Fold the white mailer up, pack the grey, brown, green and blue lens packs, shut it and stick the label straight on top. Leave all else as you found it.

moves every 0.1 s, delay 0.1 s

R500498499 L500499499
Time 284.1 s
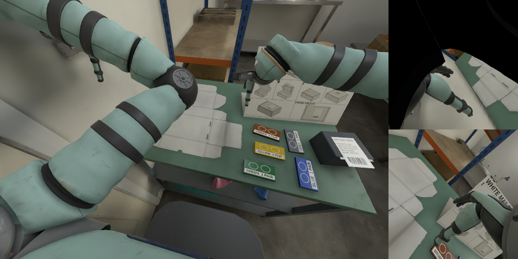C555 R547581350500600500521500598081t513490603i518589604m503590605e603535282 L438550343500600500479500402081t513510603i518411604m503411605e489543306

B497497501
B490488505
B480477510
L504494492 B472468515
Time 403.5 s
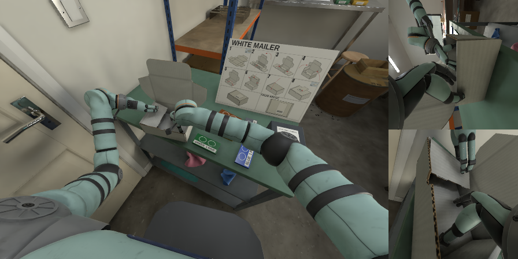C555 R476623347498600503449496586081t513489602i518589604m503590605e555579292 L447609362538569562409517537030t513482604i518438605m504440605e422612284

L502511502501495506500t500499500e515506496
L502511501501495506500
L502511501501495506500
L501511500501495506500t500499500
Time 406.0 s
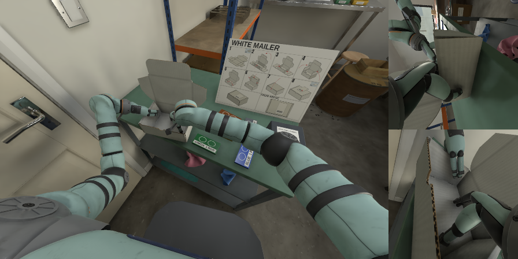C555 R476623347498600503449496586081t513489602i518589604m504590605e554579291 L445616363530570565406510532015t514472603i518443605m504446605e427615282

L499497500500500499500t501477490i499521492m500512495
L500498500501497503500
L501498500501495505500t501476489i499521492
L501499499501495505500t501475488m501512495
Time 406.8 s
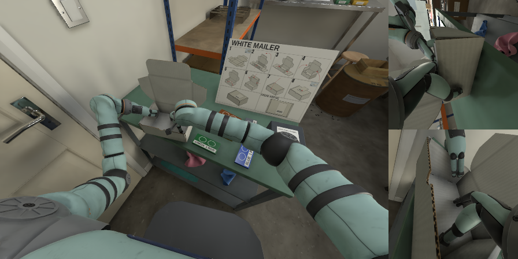C555 R476623347498600503449496586081t513489602i518589604m504590605e554579291 L445616364520570568403503526010t515471603i519448604m504449604e429616280

Lt502470484i499520491m500511495
Lt502469483
Rt498506501 Lt502468482m500511495
L501500499500500501500t502467481i495517491m501512494
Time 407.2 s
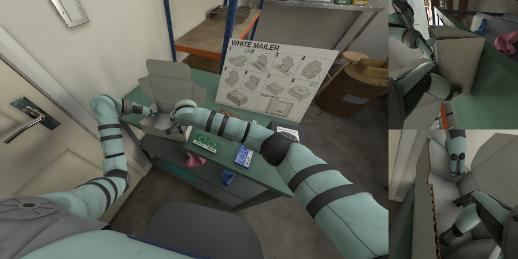C555 R475623347498600503449497586081t513489602i518589604m504589605e554579291 L445616364519571568403502525004t515469603i521453603m504452603e429616280

Rm501490502 L502499499500498503500
L501498500500497502500
L501498500500501498500
L500497500499505495500t503471484i497515493m497510495e497497505
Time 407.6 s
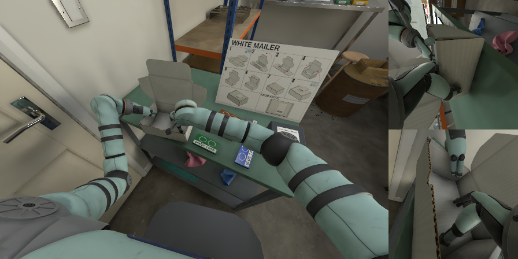C555 R476623347498600503449496586081t512489602i518589604m503589605e555579291 L445616364516571569402500522003t514468603i520453603m507452603e430617279

L499497500499507494500t502477489i497511496m497508497
L499497500499507494500t503475487i497513495m498509496
L500496500498507493500t502477489i498513495m500510495
Rt499506501 L500496500499505495500t503474486i499515493m500512494
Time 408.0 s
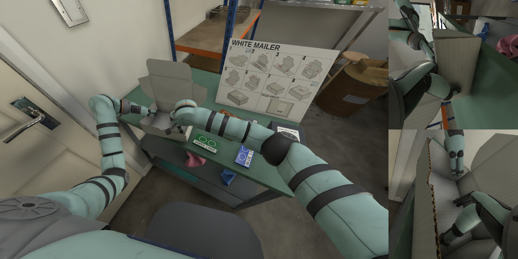C555 R476623347498600503449496586081t512489602i518589604m503589605e555579291 L445616363528570565405509531004t513468603i518452604m504451604e428615281

Rm501491503 L501497500501499501500t504470483i499518491m500513493
L502498499501494505500t504468481i499519490m500514492
L503499499502492507500
L503499499502493507500t504467481i499520490m498515492
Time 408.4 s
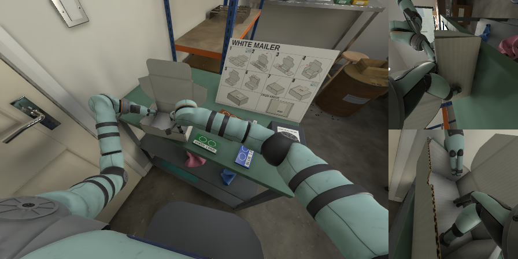C555 R476623347498600504449496586081t512489602i518589604m503589606e555579291 L445616363528570565405509531003t514468603i518452604m507452604e427615281

hold
L501499500500499501500
Rt499506501m502491501 Lt506466479
hold
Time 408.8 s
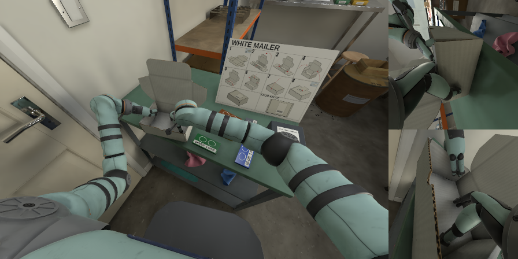C555 R476623347498600504449496586081t513489602i518589604m503589606e555579292 L445617363520571568403503525003t512469603i516454604m500453603e430616280

Rm502492501
Rt499506501 L500499500t505470484i501514493m504513493
L500502500t504476489i501510496m504511494
L500505501t503483494i499505498m504509496
L500507500t502486496i496503499m503507497
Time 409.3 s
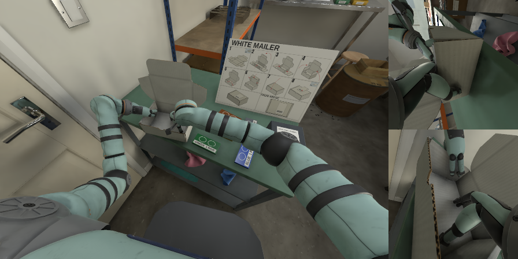C555 R476623347498600503449496586081t513489602i518589604m504590605e554579292 L445617364520570568403503525004t512469604i520454604m503453603e429617280

L500509500t502489497i498502500m500506498
L500510501t504490497i500501500m499504498
L500509501t505491498i501500500
L500509501t505492498m500503499
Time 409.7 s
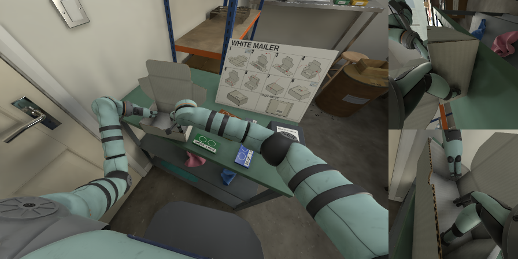C554 R476623347498600503449497586081t513490602i518589604m504590605e554579292 L445618364520570569403503525005t510470604i517452605m503453603e430617280

L500510501t505493498
L500510501t503492498i500502499m500501501
L500511502
L499511502t503492498i500501500
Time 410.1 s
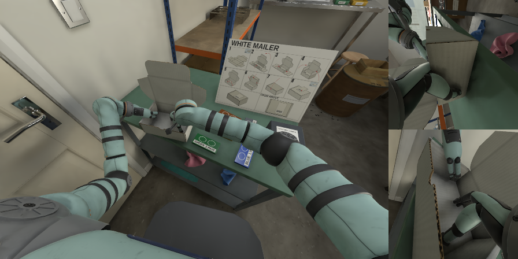C554 R476623347498600503449497586081t513490602i518589604m504590605e554579292 L445619364519571568403503525006t510471604i518453604m503452604e430617280

hold
Lt503493498
Rt500504501 L500510502
Rm501490501
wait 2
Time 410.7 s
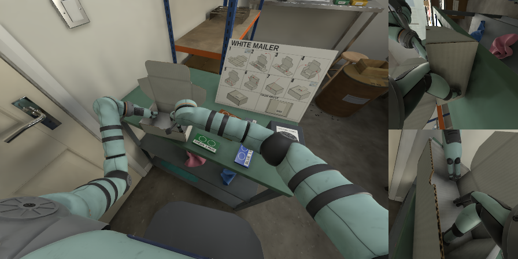C554 R476623347498600503449497586081t513491602i518589604m504590605e554579292 L445620364518572567403502524006t510471604i518453605m503452605e430617280

L499500502501500500500t502496499m500501500
L499499502502500499500t500499500i500500499m500501500
Rm500492502 L500496501t500501500i500499500m500499500
L500491500t499502500i500498500m500499500
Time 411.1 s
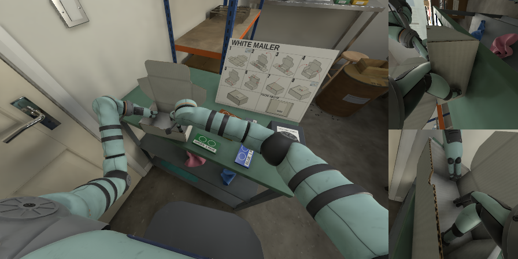C555 R476623347498600503449497586081t513490602i518589604m504588605e554579292 L445619363519572567403503524007t511472605i518452604m503452605e429617279

Rm500494502 L500488500t499503500m500498500
L500488499501501500500t499503499i500497500m500497499
L500493500t501507500i500492501m500491500
Rm500495502 Lt502506500
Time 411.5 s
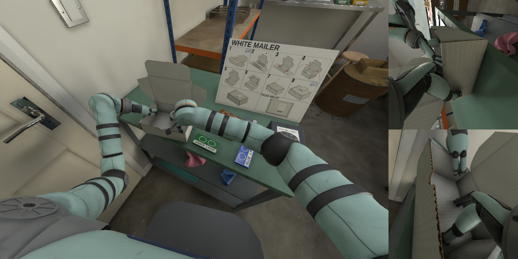C555 R476623347498600503449496586081t513490602i518589604m504588605e555579292 L445614363519571568403503525013t510475604i518449605m503449605e428616280

L500499500i500494500
Lt502502500i500497500
Rm500496501
hold
hold
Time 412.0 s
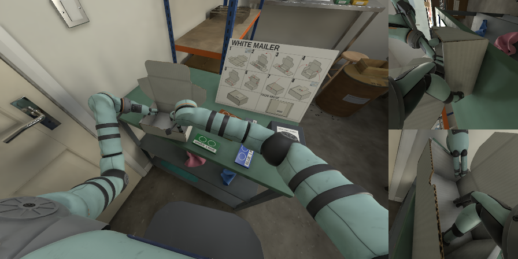C555 R476623347498600503448496586081t513490602i518589604m504588605e555579292 L445614363519571568403503525026t513480604i518442605m503441605e427616280

Rm500497501
hold
Rt501505501m500498501
hold
hold
Rm500498501
Rm500499501
hold
hold
hold
Rm499500501
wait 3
Rm500501501
hold
Rt502504501
hold
Rm500502501
hold
hold
Rm499502500
hold
Rm499503500
L500492501499499500500t500505500i500494500m501495500
L499477502498498499500t500507500i500493500m501493500e492493509
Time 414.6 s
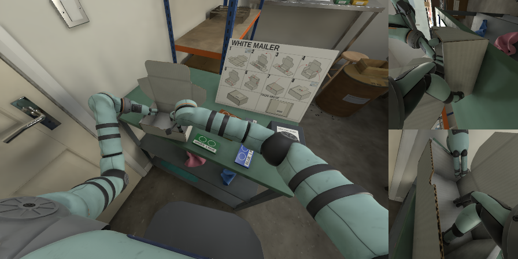C555 R476623347498600503448497586081t513490603i518589604m503589605e555579292 L445614363519571568403503525026t513480604i518442605m503441605e427616280

L495471502493494497500e487488513
L490476502485488493500e481486512
Rm499504500 L486482502479483490500e480487509
L485488503477481489500
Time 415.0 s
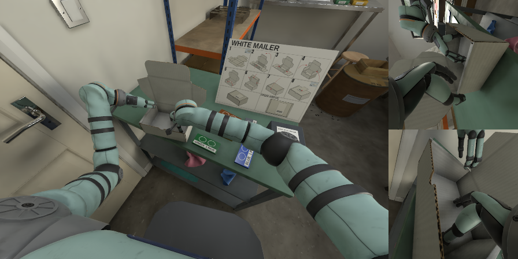C555 R476623347498600503448497585081t513491603i518589604m503589605e554579292 L442604364517578561402510514039t512486604i518435605m504435606e421611285

L485491503478481489500
L485492502478481488500
Rt503504501 L485493502478481489500
L485493502478481489500
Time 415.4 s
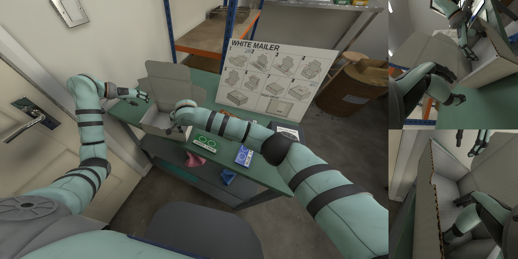C555 R476623347498600503448497585081t513491603i518589604m503589605e555579292 L436600364518592535406527479039t512487604i518435605m504434606e412606287

Rm500505500 L485493502478481489500e486488503
L485494502478481489500e487488503
Rt503504500 L485494503478481489500e485488502
L485494503478481489500e485488501
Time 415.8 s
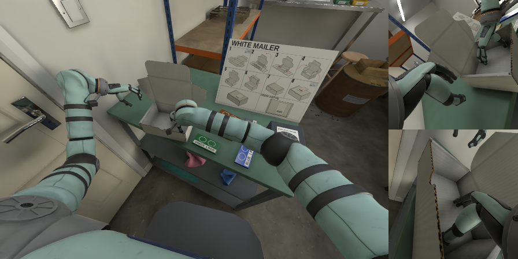C554 R476623347498600503448497585081t513491603i518589604m504589605e555579292 L429598364528596509422528443040t512487604i518435605m504434606e405600288

Rm499504499 L486494503478481489500e487489501
L488495504479481488500e490490500
L492497508482479487500
L497498511484477487500
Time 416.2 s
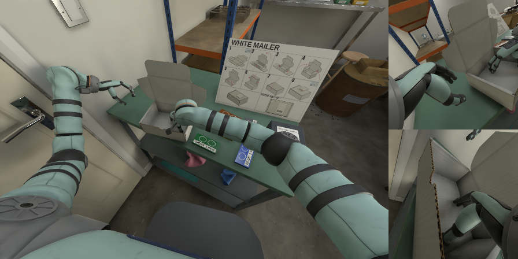C555 R476623347499600503448497585081t513491602i518589604m503592605e555579292 L424595364546588488447516416040t512487604i518435605m504434606e399595289

Rm500501500 L506501516488476487500
L516504522493474487500
Rm500500501 L523506521496475488500e524523497
L527509515498480490500
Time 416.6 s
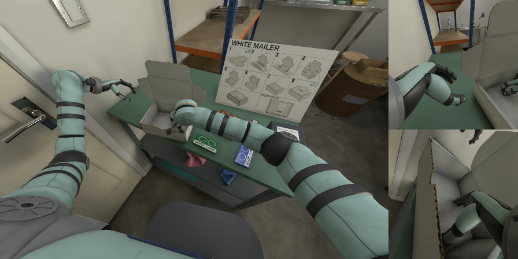C555 R476623347499600502448498585081t513490602i518589604m503592604e555579292 L427595372567574493484505401040t512487604i518435605m504434605e402598288

L528511506499487492500
Rm500499501 L526511496500494495500
L517509488501498498500
L505504482502500501500
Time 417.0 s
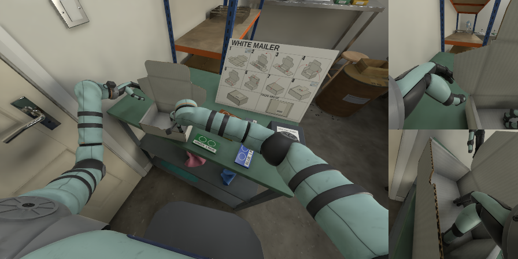C555 R476623347499600502448497585081t513490602i518589604m503592605e554579292 L438599375576565506506503400040t512487604i518435605m504434605e411607285

Rm500498501 L499500479503501507500
L501498479503502514500e492503488
Rm500497502 L506496480504502520500e493501492
L511493480506502524500e493499494
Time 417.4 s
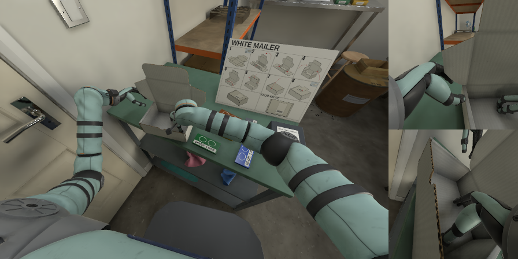C555 R476623347499600503448497585081t513490602i518589604m503591605e555579292 L439600366568573509505508400041t512487604i518431605m504434605e409610277

L516493482508502525500i500506500e497500495
L520494485511501523500i500508500e503504496
Rm500497501 L522497488513501520500e508508494
Rt503505501 L523500492514502518500i501507499e512511492
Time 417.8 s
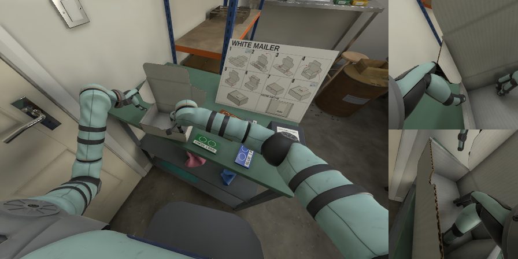C555 R476623347498600503448496585081t513490602i518589604m503591605e555579292 L444599359538591519500521402042t512487604i517431606m504434605e408611275

Rm500496501 L523501499513503513500i502506499
L522501507510503508500
L520502512507503506500
L518502514506504505500i501499500
